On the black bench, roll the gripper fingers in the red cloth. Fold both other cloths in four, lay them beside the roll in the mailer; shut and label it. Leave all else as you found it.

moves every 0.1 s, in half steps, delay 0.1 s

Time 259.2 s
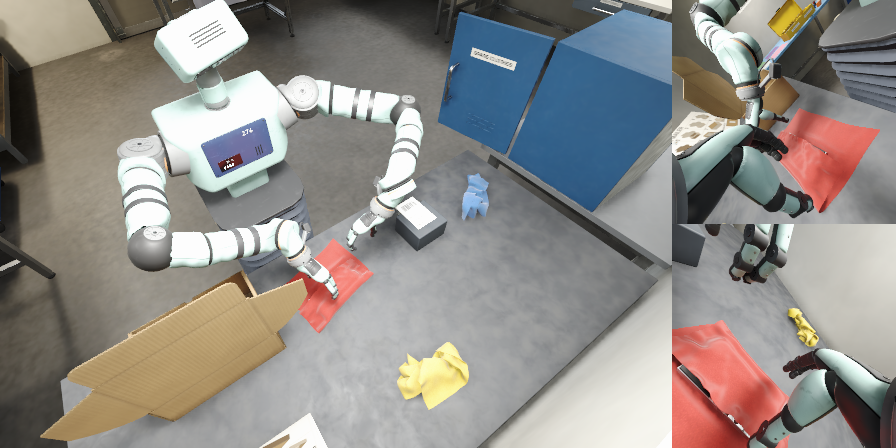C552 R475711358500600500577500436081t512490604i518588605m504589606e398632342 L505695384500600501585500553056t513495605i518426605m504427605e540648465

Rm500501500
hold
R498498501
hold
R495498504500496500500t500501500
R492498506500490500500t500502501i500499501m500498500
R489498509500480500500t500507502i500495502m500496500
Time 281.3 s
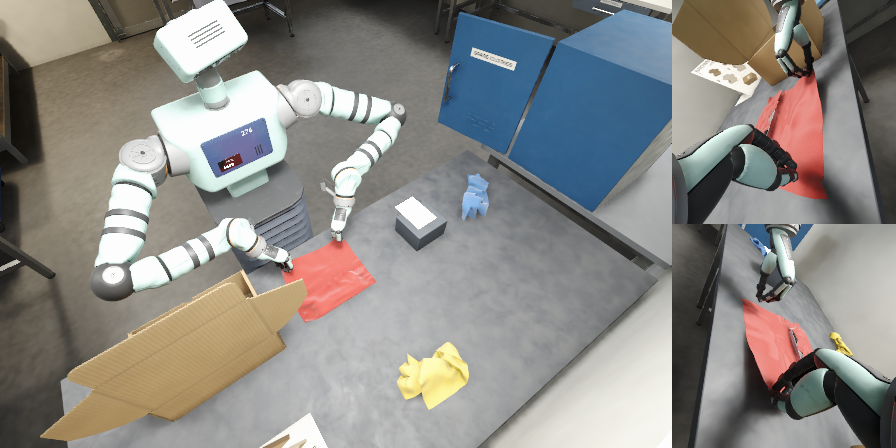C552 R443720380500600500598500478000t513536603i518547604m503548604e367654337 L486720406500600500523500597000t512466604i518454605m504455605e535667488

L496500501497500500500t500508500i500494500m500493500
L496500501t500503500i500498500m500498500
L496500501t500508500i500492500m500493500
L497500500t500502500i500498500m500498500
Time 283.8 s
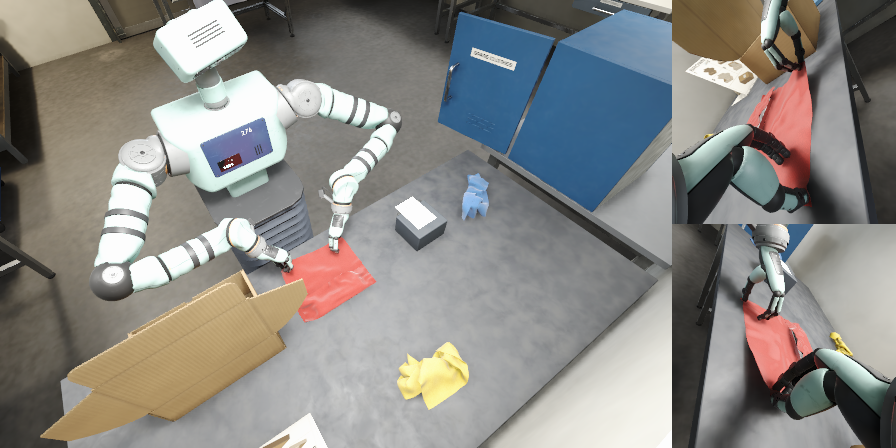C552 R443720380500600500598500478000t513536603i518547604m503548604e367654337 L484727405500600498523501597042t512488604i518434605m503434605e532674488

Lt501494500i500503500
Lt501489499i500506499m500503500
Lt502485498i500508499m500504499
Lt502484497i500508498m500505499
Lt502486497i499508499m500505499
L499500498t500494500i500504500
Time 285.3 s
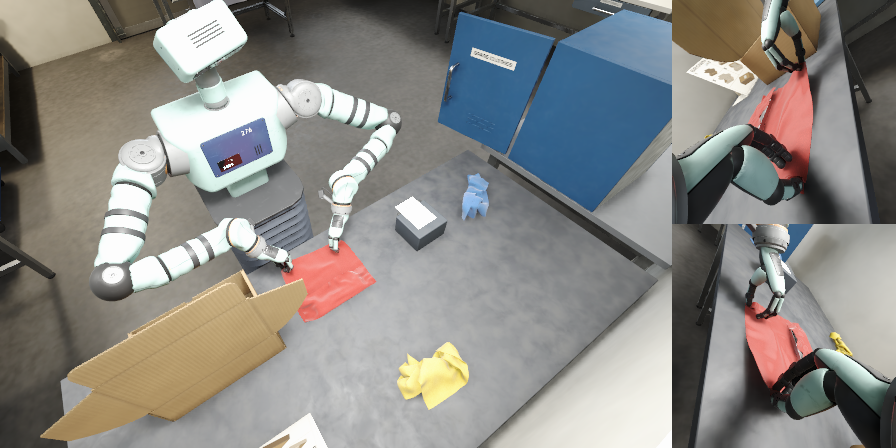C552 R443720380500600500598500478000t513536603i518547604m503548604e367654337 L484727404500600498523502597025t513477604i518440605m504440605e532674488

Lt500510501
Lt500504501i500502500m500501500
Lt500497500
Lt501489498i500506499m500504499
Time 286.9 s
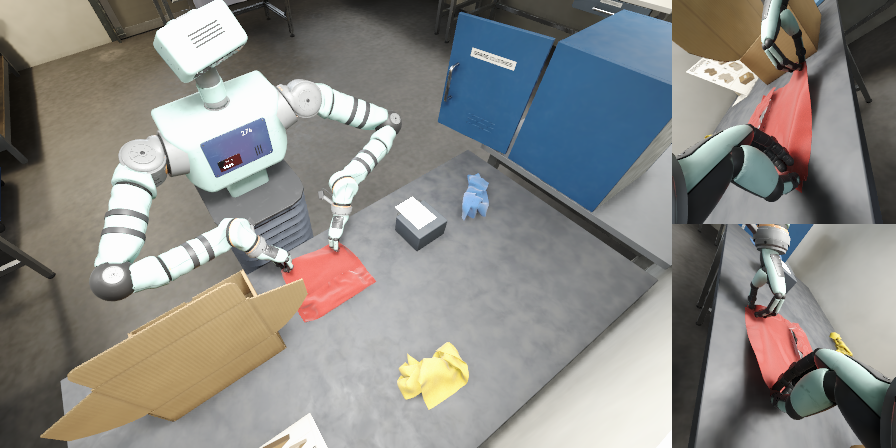C552 R443720380500600500598500478000t513536603i518547604m503548604e367654337 L484728404500600498523502597012t513471603i518447604m503447605e532674487

Lt501488497i500508498m500503499
Lt502481493i499513496m500506498
Lt502486494i499510497
Lt500495498i500503499
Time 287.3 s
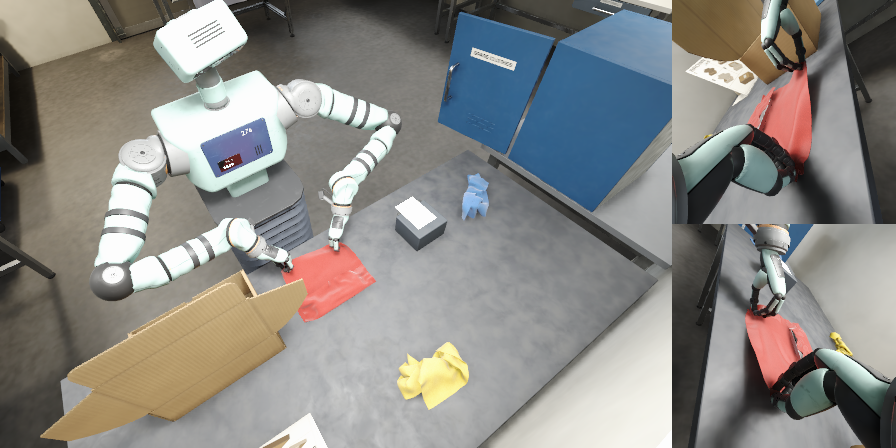C552 R443720380500600500598500478000t513536603i518547604m503548604e367654337 L484728404500600498523502597000t513459600i517454603m503450603e532674487

Lt501501501i500501500m500500501
Lt501503502i500499501
Lt500504502m500499501
Lt500504502i500498501
Lt500502501i500500501
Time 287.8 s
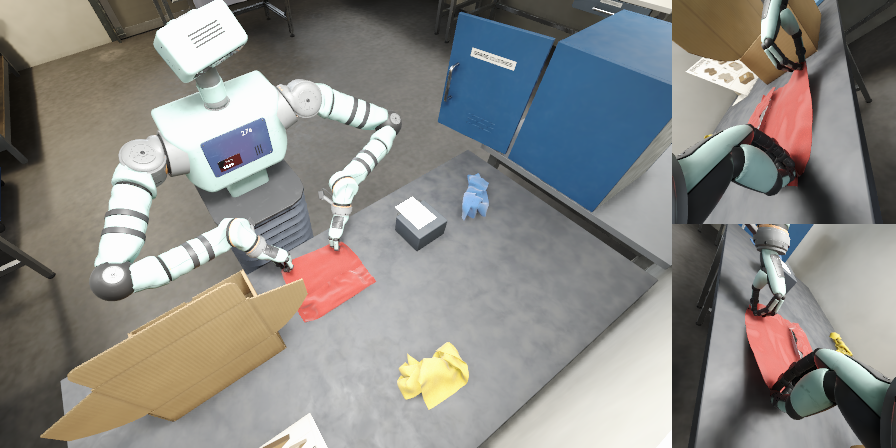C552 R443720380500600500598500478000t513536603i518547604m503548604e367654337 L484728404500600498523502597000t513462602i517453604m503451604e532674487

Lt500501500
Lm500501500
Lt501500500
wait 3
Lt500499500
hold
hold
L498498501i500500499
L500494500
L500488497
L500480497i500501500
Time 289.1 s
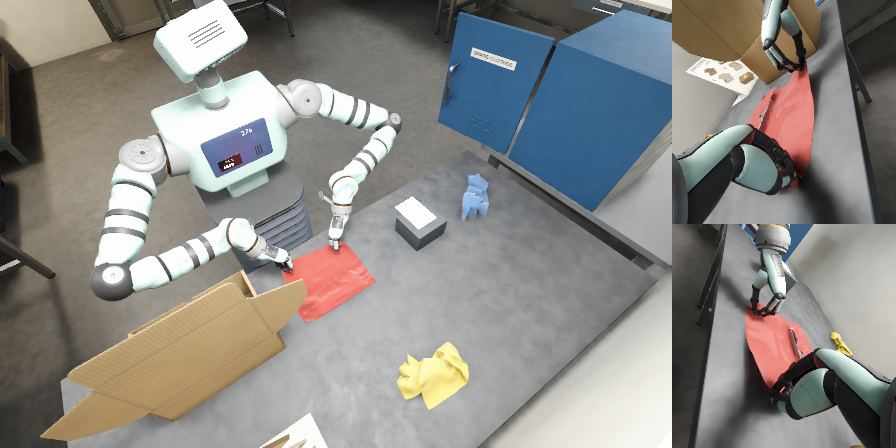C552 R443720380500600500598500478000t513536603i518547604m503548604e367654337 L484727404500600498523502597000t513463602i517453604m503451604e532674487

L499476498
L499476498
L500478497t500502502i501501501m500503501
L500480497i501502501
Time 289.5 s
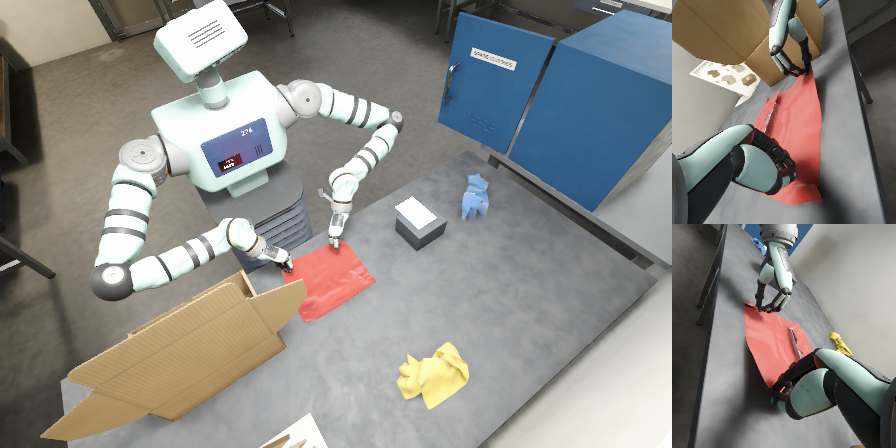C552 R443720380500600500598500478000t513536603i518547604m503548604e367654337 L484723403500600498523502597000t513463602i517453604m503451604e533671486

L500484500t500501502m500503501
L500488500t500498500i500504500m500504500
Lt500499500i499502500m500501500
Lt501495498i499504499m500502499
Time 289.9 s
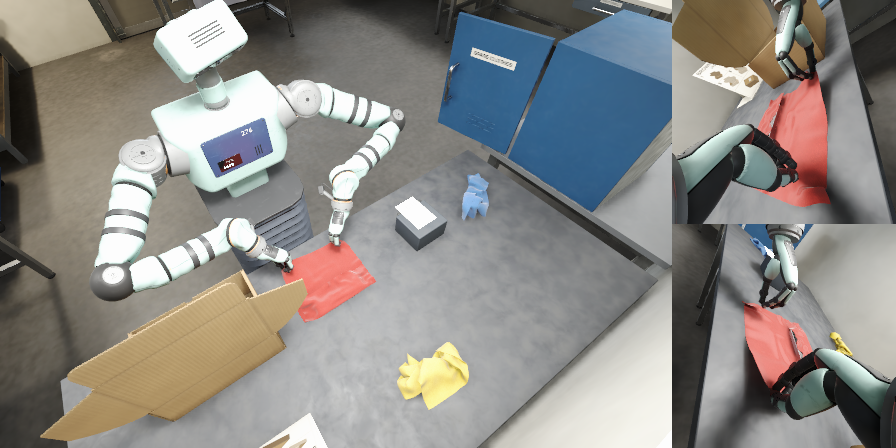C552 R443720380500600500598500478000t513536603i518547604m503548604e367654337 L485720402500600498523502597000t513465604i518455606m503455605e534670485

Lt501493498i499505498m500502499
hold
L498498501500502500500t501495499i500504499m500501500
L497498502500506500500t501498499i500502499
L498498504500512500500t500506500i500497500m500495501
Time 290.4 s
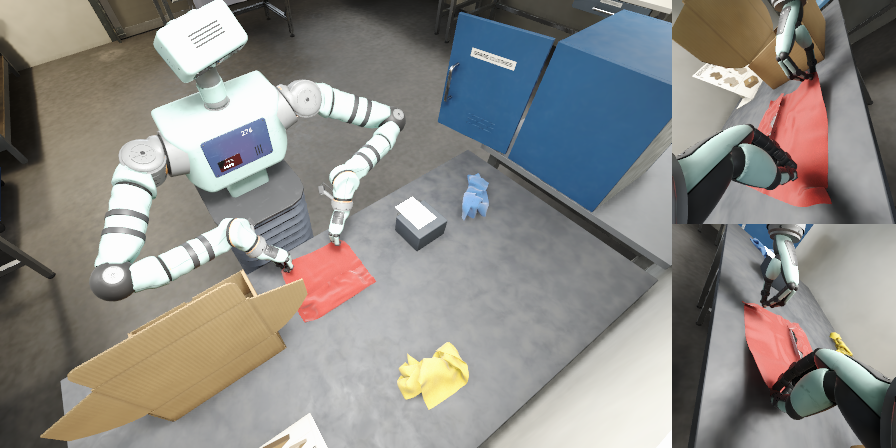C552 R443720380500600500598500478000t513536603i518547604m503548604e367654337 L485720402500600498525502597000t512463604i518455606m503456605e534670485

L498500504500518500500m500497501
L498502507500522500500t500507500i500495500m500495500
L498502507502526499500m500497500
L496500505502526499500t500506500i500495500m500494500
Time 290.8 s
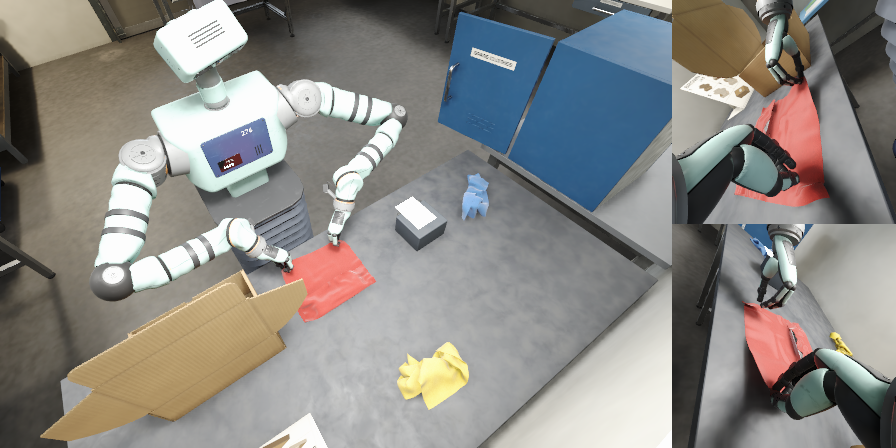C552 R443720380500600500598500478000t513536603i518547604m503548604e367654337 L485721403500600498540501591006t512470604i518451605m503452605e536666485

L496500505500526500500t500504500m500496500
L498500507500526500500t500505500i500495500m500494500
L496500508500526500500m500497500
L495502506501524502500t500505500i500495500m500495500
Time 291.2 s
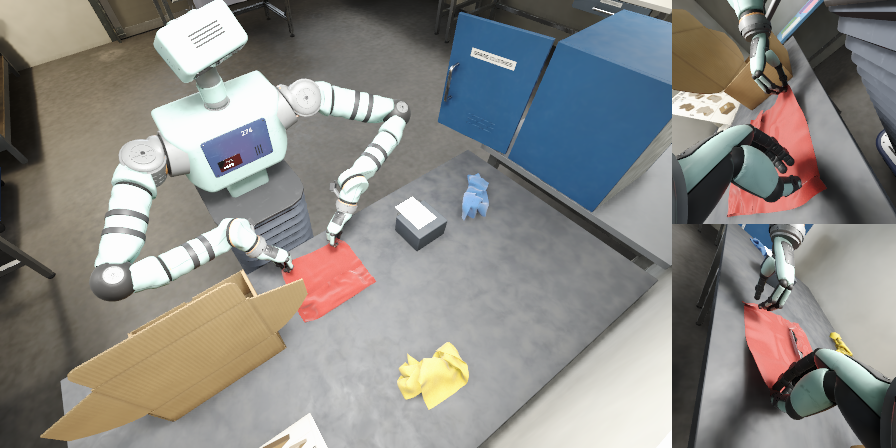C552 R443720380500600500598500478000t513536603i518547604m503548604e367654337 L484722405500600498558501582016t512475604i518446605m503446605e537661483

L496500505503524500500
L498500507502526499500t500505500i500495500m500495500
L496500505500526500500
L496502505500524500500t501505500i500495500m500495500
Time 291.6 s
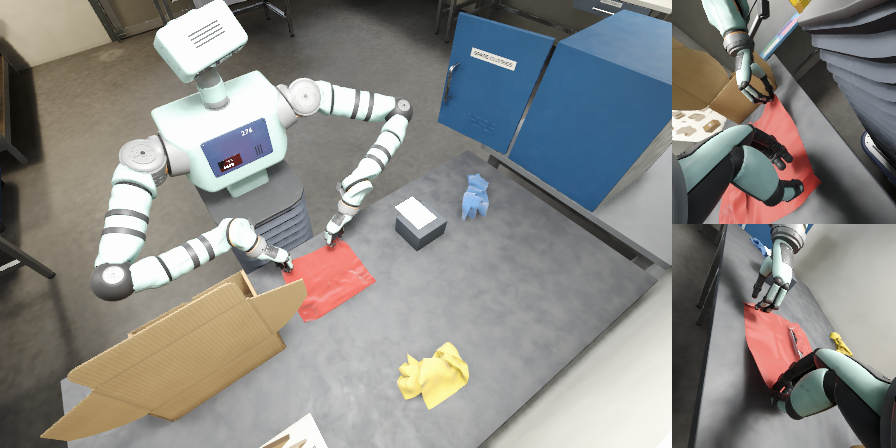C552 R443720380500600500598500478000t513536603i518547604m503548604e367654337 L484722406500600499573501569026t512480604i518441605m503441605e538659480

L496504505502522499500t501506500i500495500m500495500
L496506505502514499500
L497512502
L498514501i500499500m500499500
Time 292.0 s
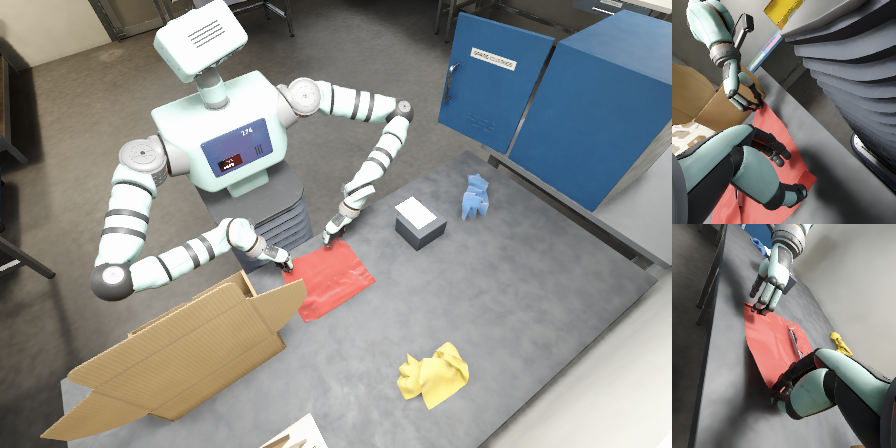C552 R443720380500600500598500478000t513536603i518547604m503548604e367654337 L483725406500600500580500561036t513485604i518437605m503437605e538659479

L498514501
L498510501
L498506501500500500500
L498502501
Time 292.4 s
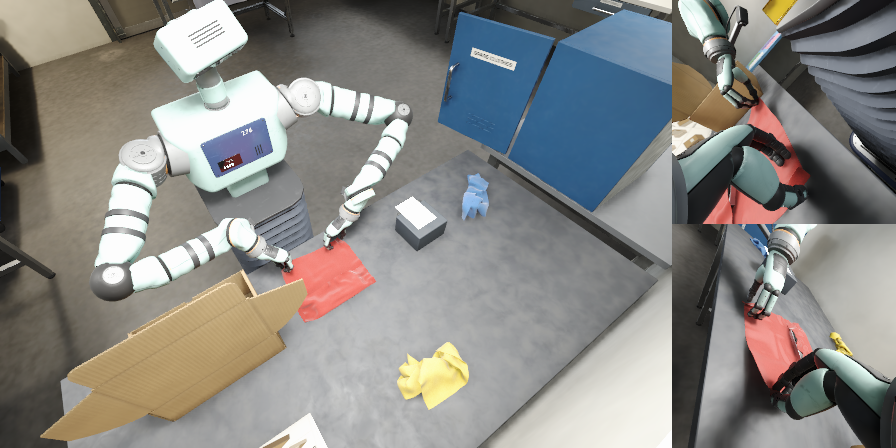C552 R443720380500600500598500478000t513536603i518547604m503548604e367654337 L484727406500600500580500561036t513485604i518436605m503436605e538661478

hold
Li500499500
Lm500499500
Li500500501m501500500
Lt500498500i500501500m500501500
Lt500493500i500504500m500502500
Lt500498500i500502499m500501500
Lt500495500i500505500m500502500
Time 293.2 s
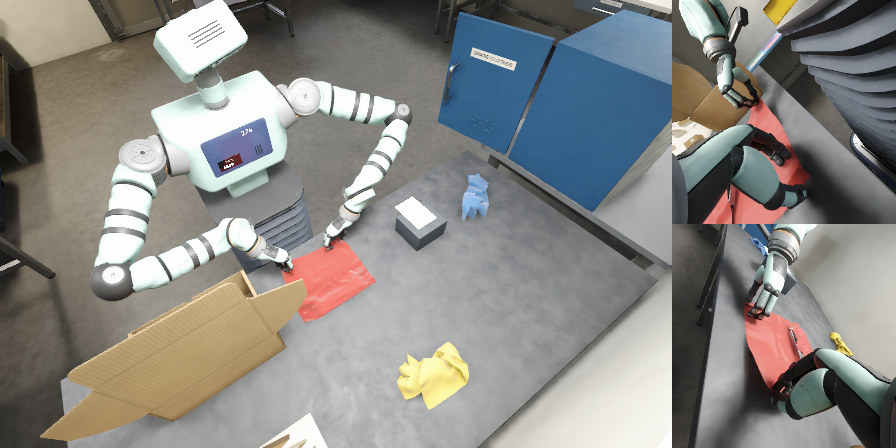C552 R443720380500600500598500478000t513536603i518547604m503548604e367654337 L483727406500600500580500561032t513482604i518438605m503437605e538661479

L498500501t500501500i500501500m500500501
L496500501t500496500i500502500m500501500
Lt500493499i500505499m500503499
hold
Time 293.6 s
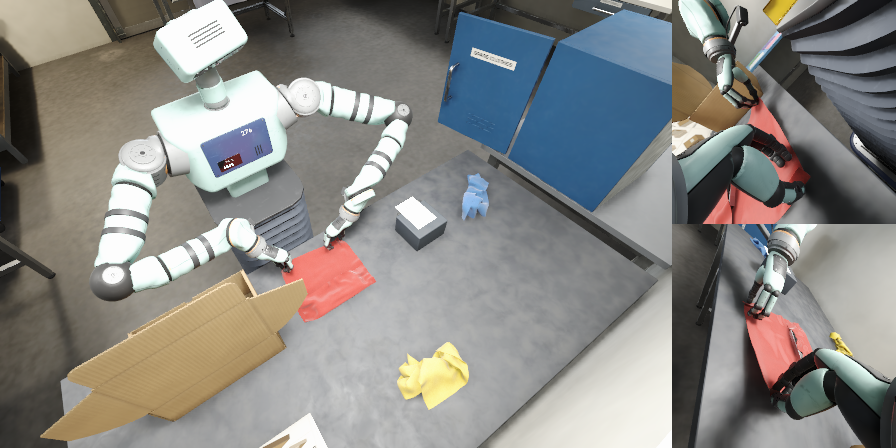C552 R443720380500600500598500478000t513536603i518547604m503548604e367654337 L483727406500600500580500561029t513481604i518440605m504439605e538661478

Lt500494499m500503500
Lt500496499i500504500
Lm500502500
Lt500498500m500502500
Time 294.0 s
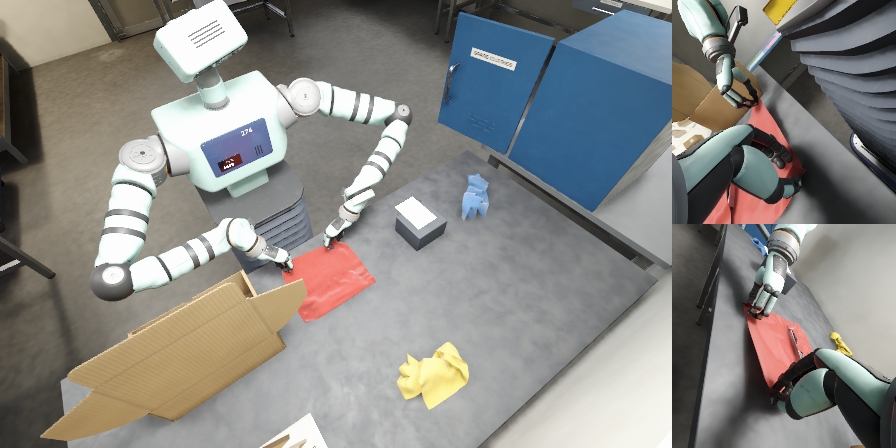C552 R443720380500600500598500478000t513535603i518548604m503548604e367654337 L483728406500600500580500561018t513473603i518444605m504442605e538661478

L498500501t500498500i500504500m500502500
Lt500498500i500504499m500502500
L498500501t500497500i500504499m500502500
L498500501i500504499m500502500
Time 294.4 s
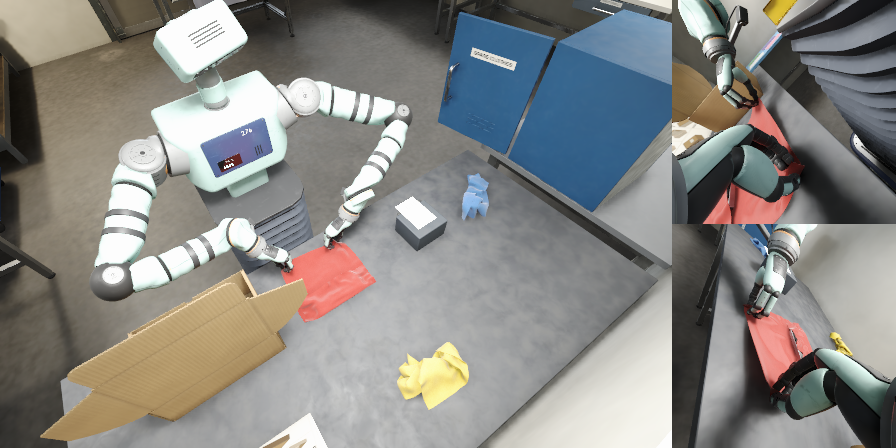C552 R443720380500600500598500478000t513535603i518548604m503548604e367654337 L483728406500600500580500561014t513471603i518446605m504444605e538661478

Lm500502500
L497500500t500498500i500504500m500502500
Lm500502500
L498498501t500498500i500503500m500502500
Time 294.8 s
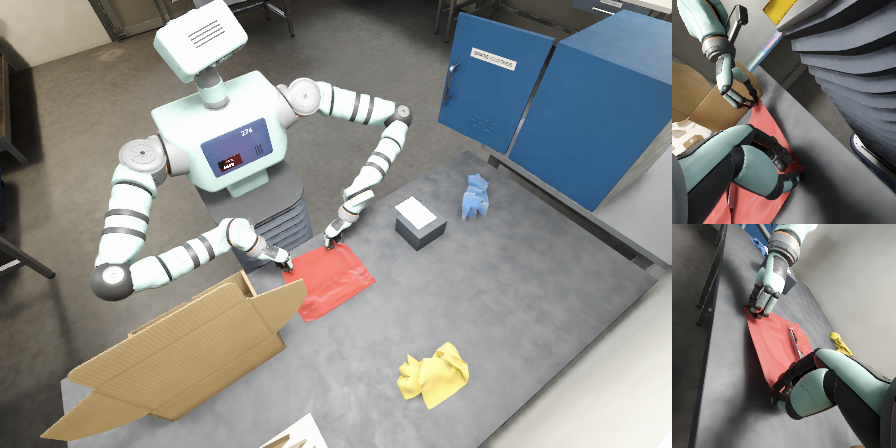C552 R443720380500600500598500478000t513535603i518548604m503548604e367654337 L483728406500600500580500561007t514468603i518449605m504447604e538662478

Lt500498499m500502500
L498500501t500497499i500503499m500502500
Lm500502500
L498500501i500503499
hold
L498498501
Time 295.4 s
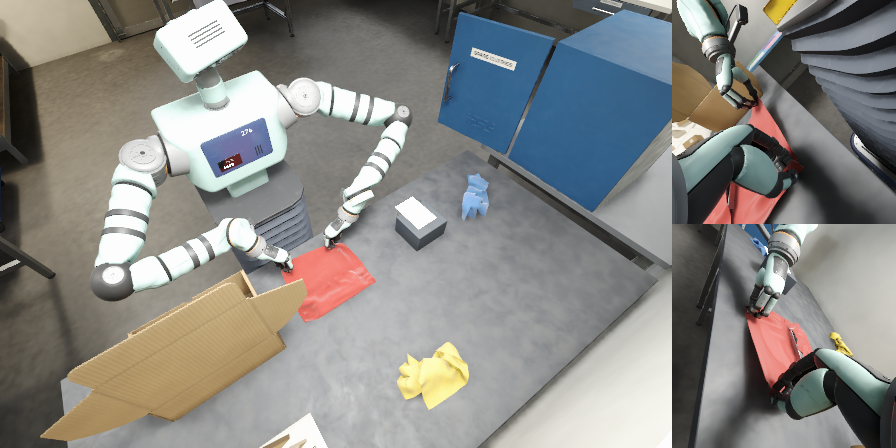C552 R443720380500600500598500478000t513535603i518548604m503548604e367654337 L482728405500600500580500561002t514466602i518451604m504450604e538662477

hold
hold
Lm500501500
Lt500499500
Li500501500
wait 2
Li500502500m500501500
Lt500498500
hold
Lm500501500
Li499502499
L498496501m500501500
L498492501
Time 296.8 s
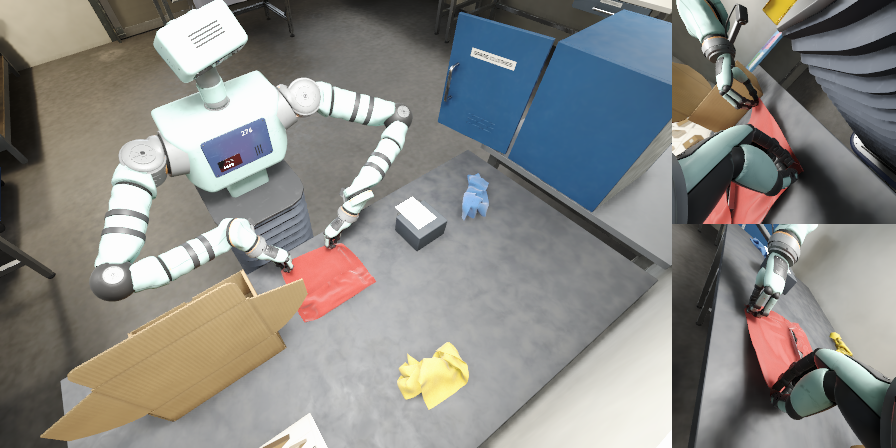C552 R443720380500600500598500478000t513536603i518547604m503548604e367654337 L482728406500600500580500561001t513465603i518453604m504451604e538662477

L499486498
L500480497
L502478496
L500478497
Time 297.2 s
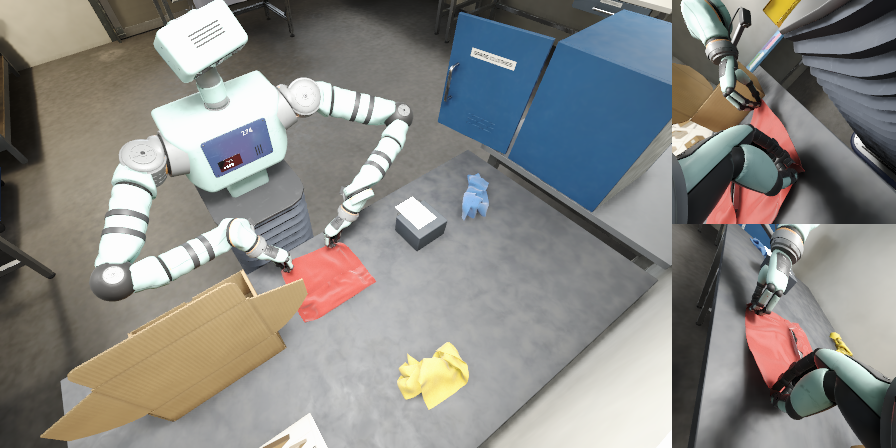C552 R443720380500600500598500478000t513536603i518547604m503548604e367654337 L483725405500600500580500561000t513465603i517453604m504451604e538660477

L500478497
L500478497i500502500
L500484500
L500490500
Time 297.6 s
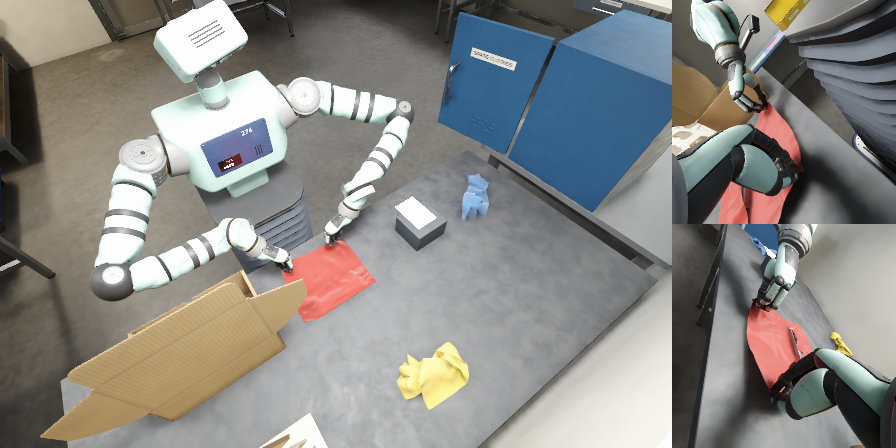C552 R443720380500600500598500478000t513536603i518547604m503548604e367654337 L483721404500600500580500561000t513465603i517453604m504451604e539657477

Lm500501500
Li500502499
hold
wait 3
R500494497 L500492500
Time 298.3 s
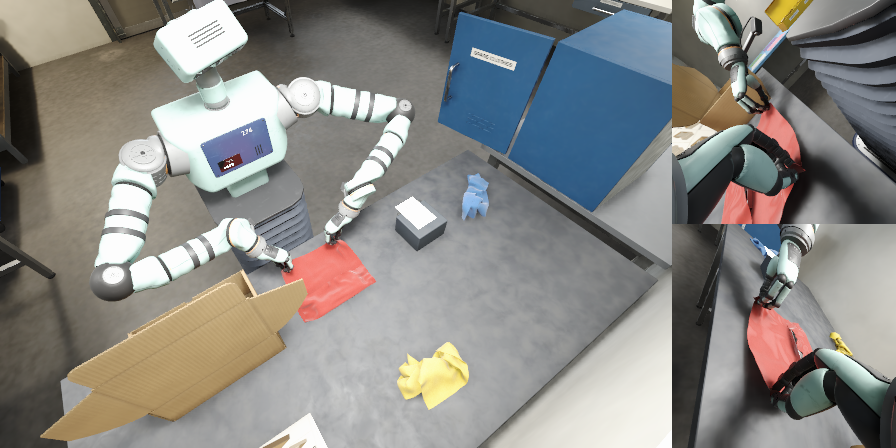C552 R443720380500600500598500478000t513536603i518547604m503548604e367654337 L484720404500600500580500561000t513465603i517453604m504452605e539657477

R504488495 L502484496
R507480490 L505476494
R509474483 L509468488
R511470481499504498500 L511466484
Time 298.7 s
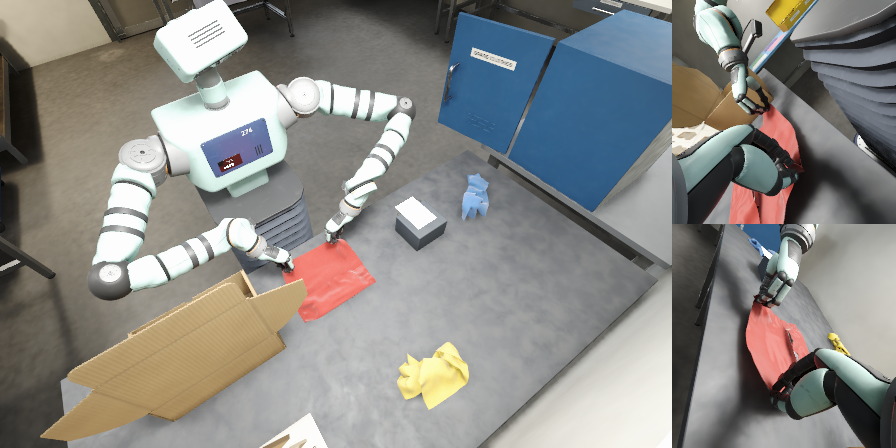C552 R445717377500600500598500478000t513536603i518547604m503548604e367652337 L485716403500600500580500561000t513465603i517453604m504452605e539655476

R513470480498506497500 L512466483
R513470480499508496500 L514466482
R513468480499508496500 L514466479
R513468480498510497500 L514468479
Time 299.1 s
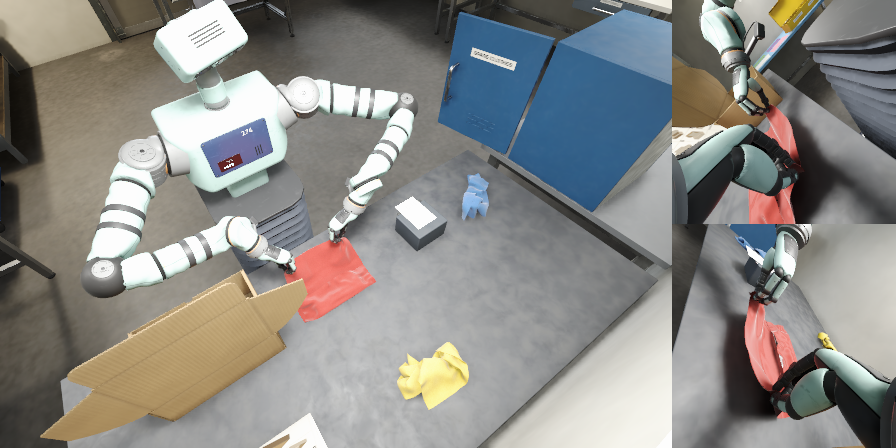C552 R448710372502600499596498473000t513536603i518547604m503548604e367646336 L489709398500600500580500561000t513465603i517453604m504452605e540650474

R514472479499510496500 L514470479
R515476476499510496500 L516474475
R516478475498510497500 L518480471
R518482474496510495500 L521482471
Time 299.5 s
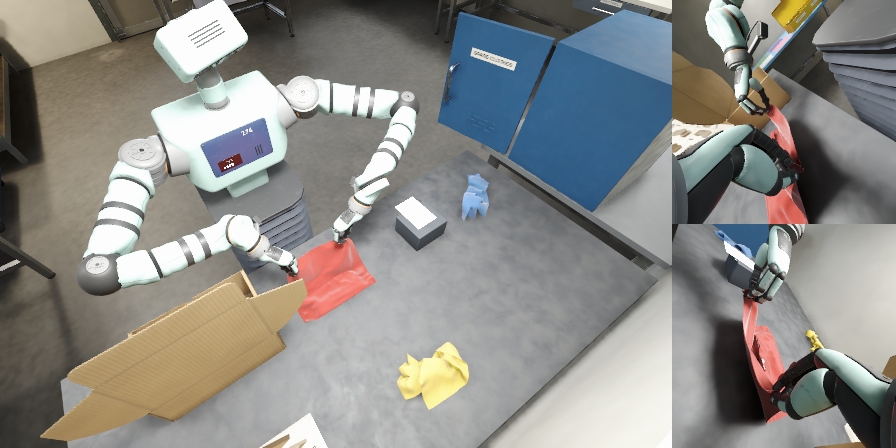C552 R452705367505600498594495465000t513536603i518547604m503548604e368643336 L493703392500600500580500560000t513465603i517453604m504452605e541648470

R518484471498510494500 L521484471
R517486472499510496500e507490500 L520488470
R518490471498510497500 L520492470
R519496473496510495500 L520496470
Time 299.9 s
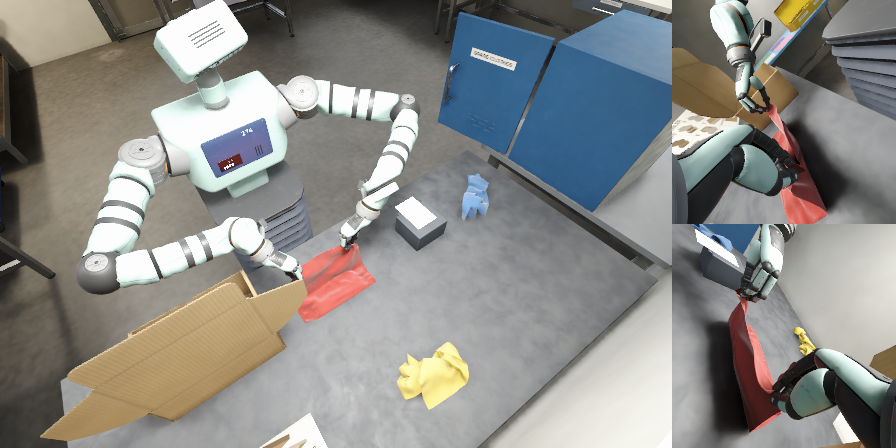C552 R457703360508600496590492458000t513536603i518547604m503548604e369641336 L498701385500600500580500560000t513465603i517453604m504452605e540648466

R518500471498510494500 L521500469
R518504471499510496500 L520504470
R518504471498510497500 L520506470
R517506472496510495500 L518510471
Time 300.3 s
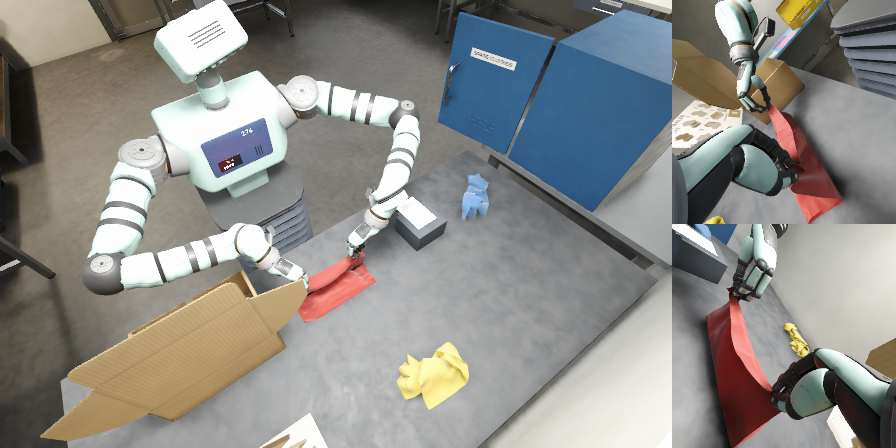C552 R461704354510599495587489452000t513536603i518547604m503548604e371643336 L502703379500600501580500560000t513465603i517453604m504452605e539650462

R518512474496510495500 L517514472
R516516475496512495500 L518518474
R515518476496512495500 L516520475
R513520475496510495500 L513520475
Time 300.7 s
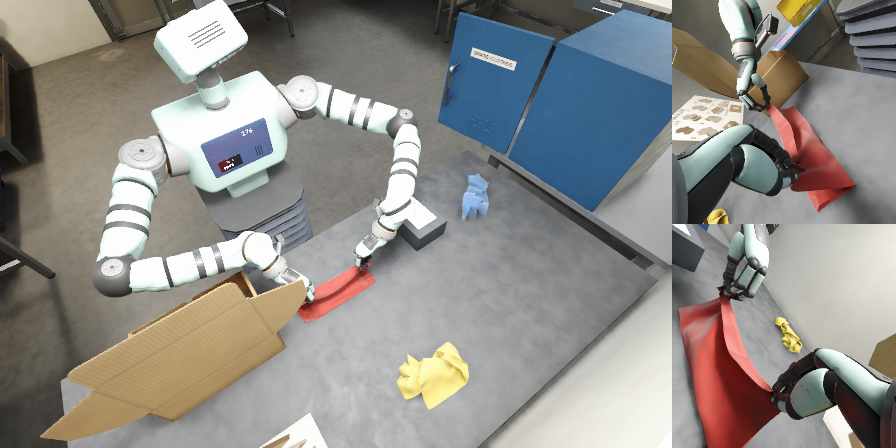C552 R466708347513599491582485445000t513536603i518547604m503548604e374648337 L507707372500600501580500560000t513465603i517453604m504452605e537654455

R512522476498510497500e514516505 L513522475
R513520477 L515522476
R513520477499502498500 L515522476
R513522477 L513522475
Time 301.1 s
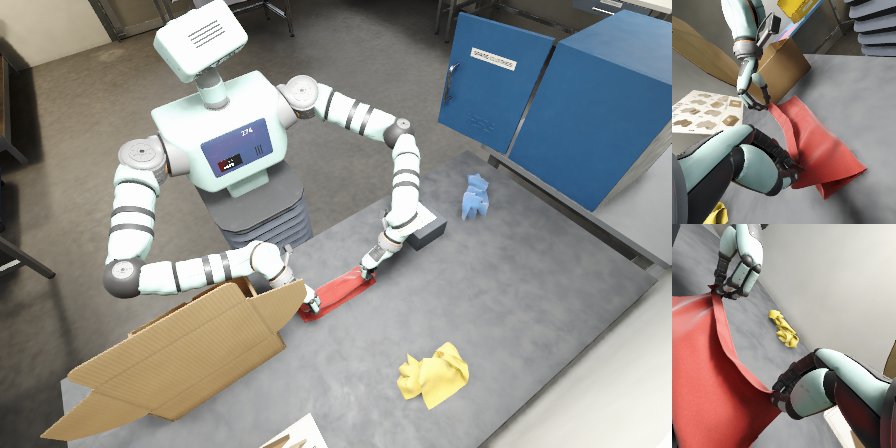C552 R469713342514599490579483441000t513536603i518547604m503548604e376651338 L510713366500600501580500560000t513465603i517453604m504452605e534658449

R513522477 L515522476
R511522479 L513522477
R511522481 L511522481
R507516487 L507516487
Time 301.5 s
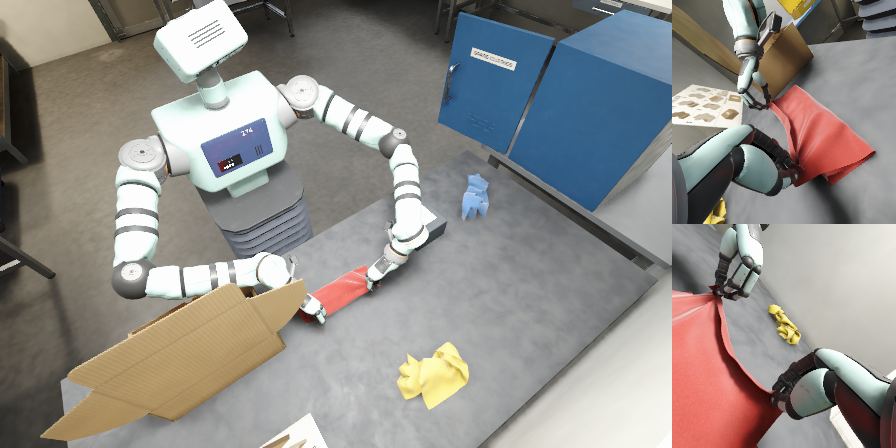C552 R472719336514599490579483441000t513536603i518547604m503548604e379655339 L514719361500600501580500560000t513465603i517453604m504452605e530661444

R502508493 L504510492
R500502497
hold
hold
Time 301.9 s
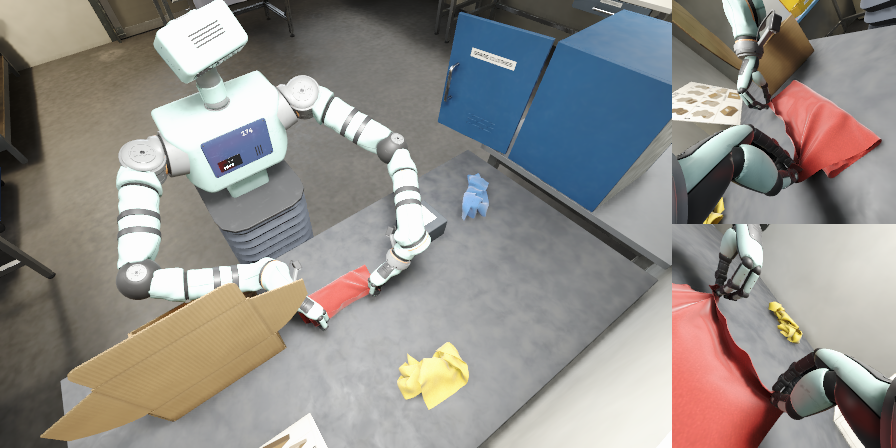C552 R473721335514598490579483441000t513536603i518547604m503548604e379656339 L515721359500600500580500561000t513465603i517453604m504452605e529662442

hold
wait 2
R498496501
hold
hold
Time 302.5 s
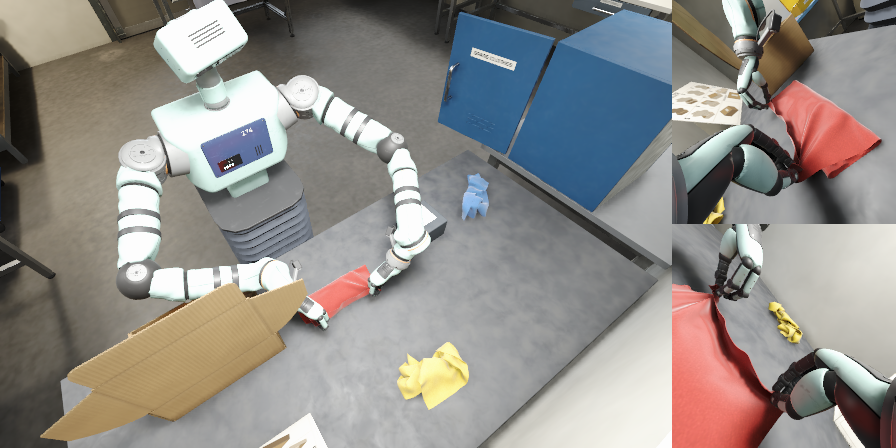C552 R473721335514598490579483441000t513536603i518547604m503548604e379656339 L515721359500600500580500561000t513465603i517453604m504452605e529662442

hold
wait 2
R499502498502508503500 L502504499502502503500
R499508496505514506500 L506508498508504507500
R499512496506514508500 L508510497510504507500
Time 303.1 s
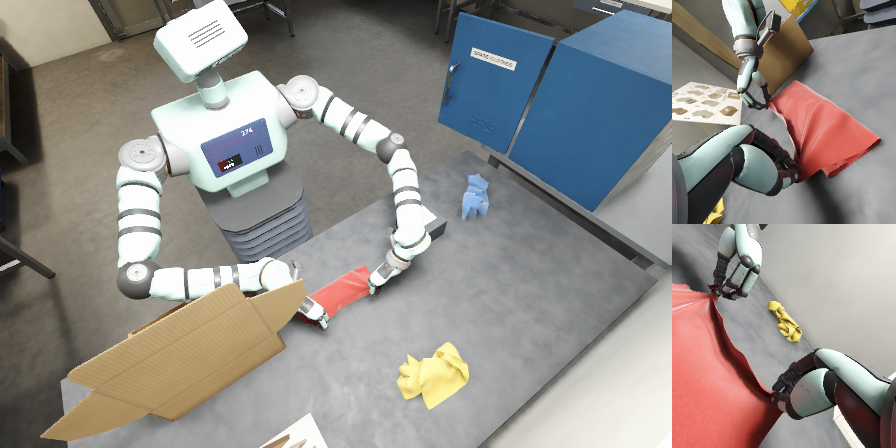C552 R473721335512599491577485438000t513536603i518547604m503548604e381656340 L515722359498600502580500560000t513465603i517453604m504452605e527663440

R499512496507514510500e524496505 L506510498509504506500
R496510495509514508500e522496503 L504510499509504506500
R496510498509514508500e518500504 L506510501509502506500
R496512498508512507500e519502505 L506510501508502504500
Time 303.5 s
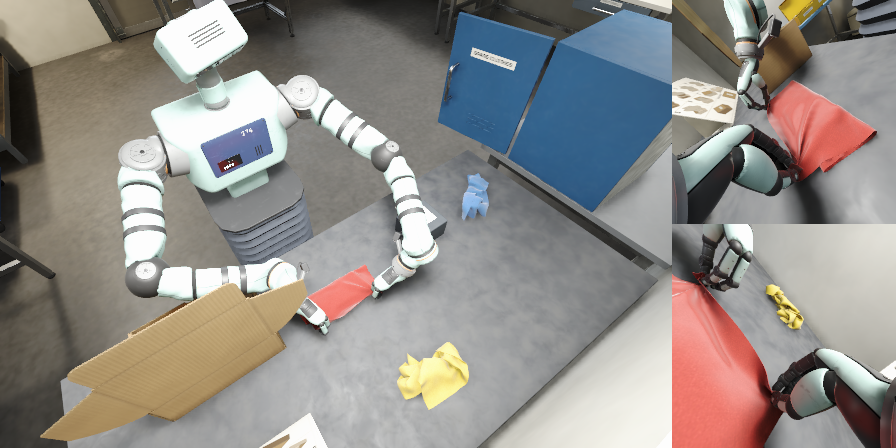C552 R473725334505600496570494429000t513536603i518547604m503548604e385656340 L517725359493599510582500557000t513465603i517453604m504452605e523664433

R498510497506510508500e518502507 L504508502507502502500
R499504498504506505500 L500504503504502502500
R498500501
hold
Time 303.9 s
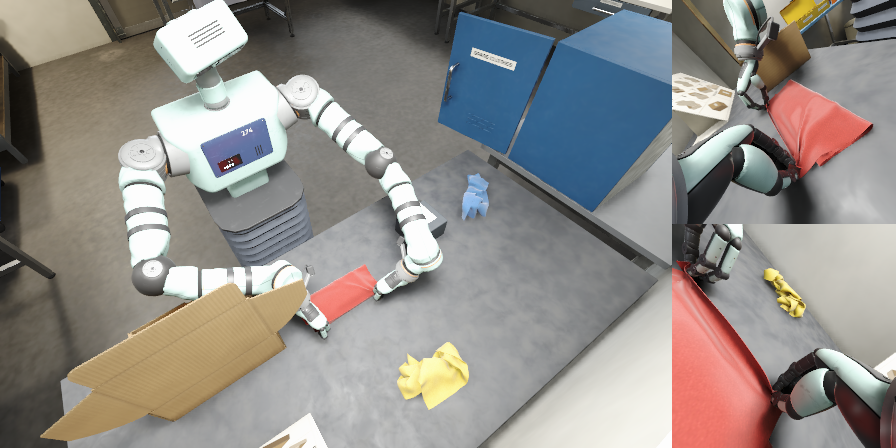C552 R472727333500600500566500425000t513536603i518547604m503548604e387656341 L517727359490598514583500556000t513465603i517453604m504452605e519664429

hold
hold
hold
L498496504
L496496505
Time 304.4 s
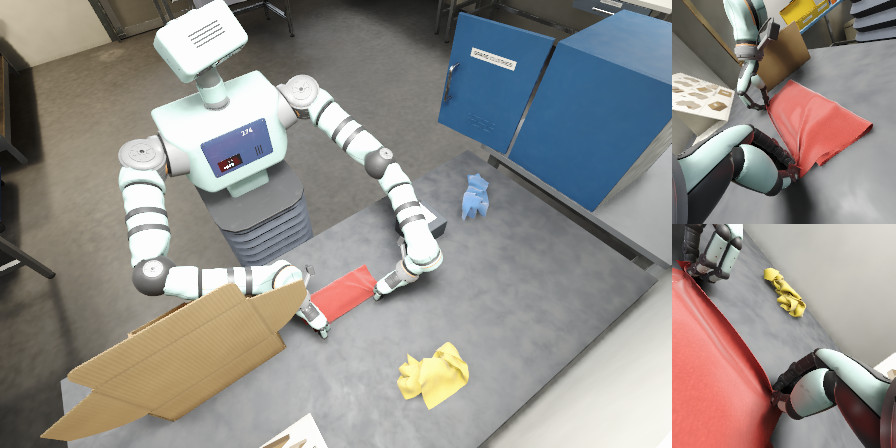C552 R472727333500600500566500425000t513536603i518547604m503548604e387656341 L517727359490599514583500556000t513465603i517453604m504452605e519664429

hold
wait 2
Rt501507498i500496499m500498500 Lt501493497i500506498m500502499
R500496500499502498500t502512495i499492497m500496498 Lt501488495i500509497m500504498
R499496498t502509497i499494498m500497499 L498496501t501491497i500508498m500503499
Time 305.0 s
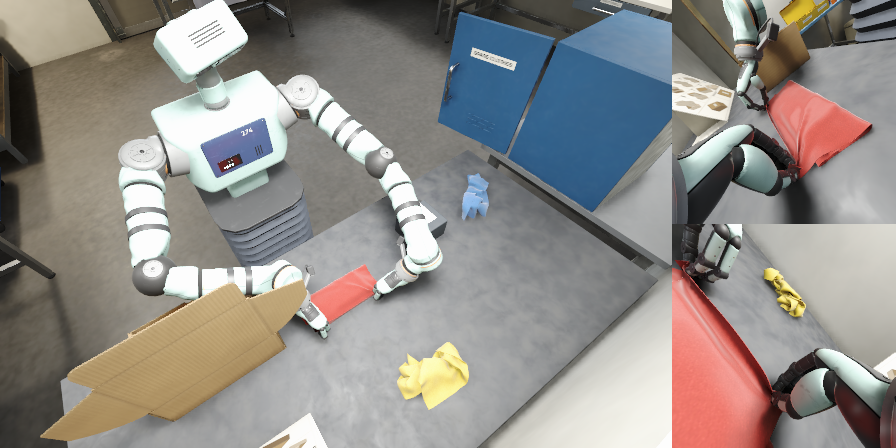C552 R473727333501600499565499424000t513537603i518547604m503546604e387656341 L517727359490599514583500556000t513464603i518453605m504454604e520664430

R499496498496502498500t501508497 Lt501493498i499507498m500501500
R502496499495502496500t501504499i500496499m501500500 L498496501t501497499i499505498m500498501
R502496499496502495500t501496501i500501500m500503501 Lt500504500i500500499m500496501
R500496497496500495500t500490502i500505501m500506501 L498496501t500510502i500495500m500493502
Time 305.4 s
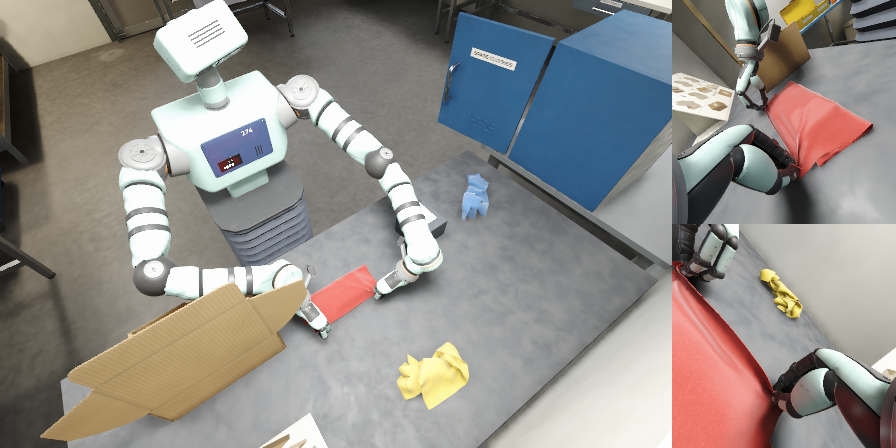C552 R473727332503600497564496424000t513536603i517547605m504547604e387657341 L517727359490599514583500556000t513464603i517453605m504454604e519664429

R500496497495500496500i500504501m500504501 Lt500509502i500496500m500495501
R502496499495502496500t500490501i500507501m500506501 L498496501t500511502i500493501m500493501
R502496499495502496500t500496500i500502500m500502500 Lt500505500i500497500m500497500
R502496499495502496500t500495500i500505500m500505500 L498496501t500506500i500495500m500495500
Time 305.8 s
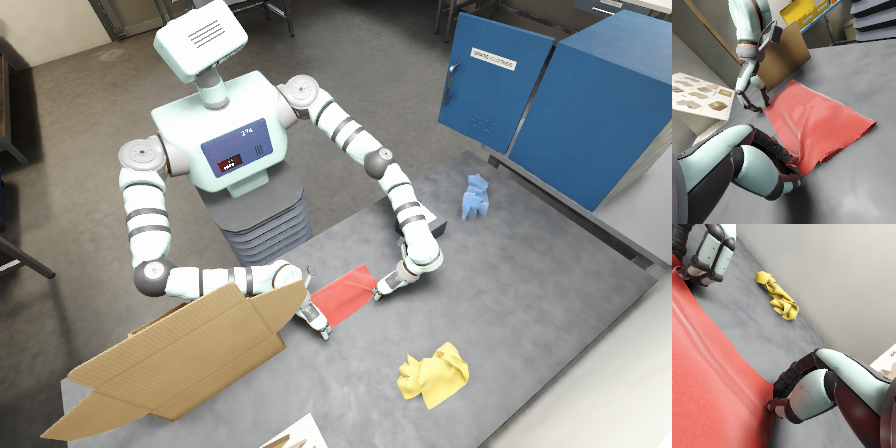C552 R474727331505600493564492423013t513526605i517553606m504552605e387658341 L518727359490599514583500556014t513474605i518447605m504447605e519664429

R502496499494502495500t500499500i500501500m500501500 Lt500501500i500498500m500499500
R502496499490504490500t500496500i500504500m500504500 Lt500505500i500495500m500495500
R503496498486504488500t500498500i500502500m500502500 L498496501t500502500i500497500m500497500
R505496494487504490500t500497500i500503500m500503500 L500494500496498498500t500505500i500495500m500495500
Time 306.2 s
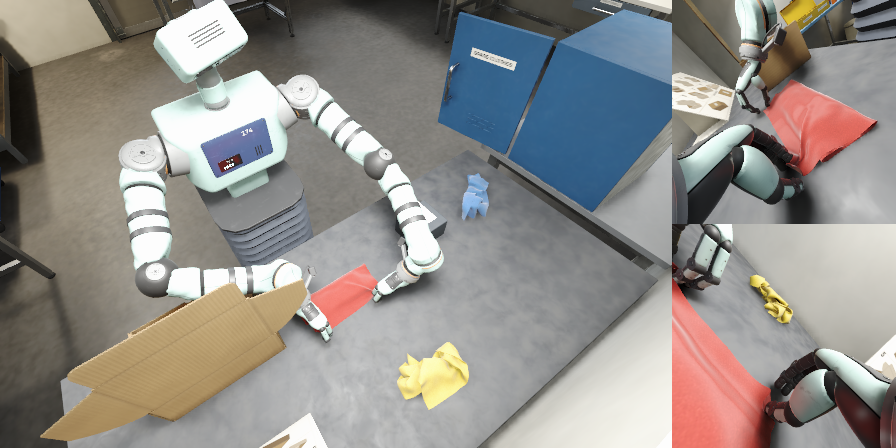C552 R475726330511598485561482423021t512523605i517556605m504556605e386661342 L518727358490599514583500556024t513479604i518442605m504442605e519664428

R506496491490504493500 L499492498491496494500t500502500i500498500m500498500
R509496488 L502492499490496493500t500504500i500497500m500497500
R513496487 L503490498490496493500
R515496486499500498500 L503490498488496491500t500503500i500497500m500497500
